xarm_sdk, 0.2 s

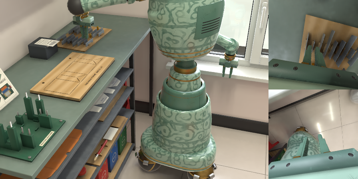R 3 -377 549, 1 1 -100, -87 -50 -1, 30. L 462 358 856, 0 -1 -100, 86 51 0, 12. Base. Camera -1242 1246 1652, 69 -50 -52, -59 -80 -2
right.set_servo_cartesian([2.7, -377.2, 549.0, -179.2, 0.4, -60.0])
right.set_gripper_position(233)
left.set_servo_cartesian([462.3, 357.7, 855.8, -180.0, 0.3, 120.8])
left.set_gripper_position(89)
base.move(0.0, 0.0, 0.0)

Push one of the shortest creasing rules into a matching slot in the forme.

right.set_servo_cartesian([2.9, -377.1, 548.9, -179.3, 0.4, -60.0])
left.set_servo_cartesian([463.4, 357.2, 851.4, -180.0, 0.4, 120.8])
base.move(-0.1, -0.1, 0.0)
